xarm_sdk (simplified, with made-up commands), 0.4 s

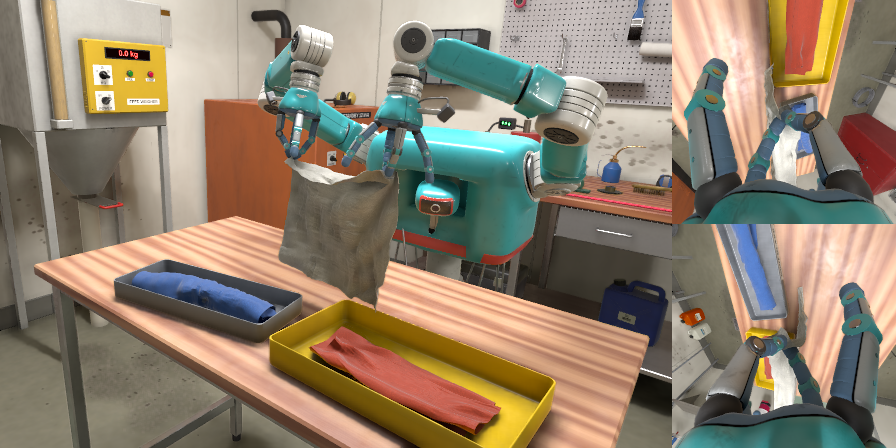R 516 -115 305, 24 1 -97, -69 70 -17, 0, tips 0 -3 122, 75 0 122, 0 6 123, -76 0 122. L 515 115 304, 24 0 -97, 68 71 17, 0, tips 0 4 123, 76 0 121, 0 -6 124, -76 0 122. Base. Camera 1237 571 450, -75 -59 -28, -63 78 4
right.set_servo_cartesian([516.3, -115.4, 305.4, -170.2, 10.1, -133.7])
right.set_gripper_position(0)
right.move_thumb(0.0, -3.2, 122.1)
right.move_index(75.4, 0.0, 121.7)
right.move_middle(0.0, 5.7, 122.8)
right.move_ring(-75.5, 0.0, 122.1)
left.set_servo_cartesian([515.0, 115.1, 304.0, 170.0, 9.7, 134.3])
left.set_gripper_position(0)
left.move_thumb(0.0, 4.4, 122.6)
left.move_index(75.8, 0.0, 121.3)
left.move_middle(0.0, -6.4, 123.8)
left.move_ring(-75.6, 0.0, 121.7)
base.move(0.0, 0.0, 0.0)

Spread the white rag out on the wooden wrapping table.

right.set_servo_cartesian([518.5, -115.6, 307.5, -169.9, 10.5, -133.1])
right.move_thumb(0.0, 18.5, 105.3)
right.move_index(75.1, 0.0, 121.8)
right.move_middle(0.0, -26.7, 94.4)
right.move_ring(-75.4, 0.0, 122.1)
left.set_servo_cartesian([515.2, 115.8, 306.0, 169.9, 9.7, 134.6])
left.move_thumb(0.0, -18.7, 104.4)
left.move_index(75.5, 0.0, 121.5)
left.move_middle(0.0, 28.2, 93.6)
left.move_ring(-75.7, 0.0, 121.6)
base.move(-0.1, 0.0, 0.0)
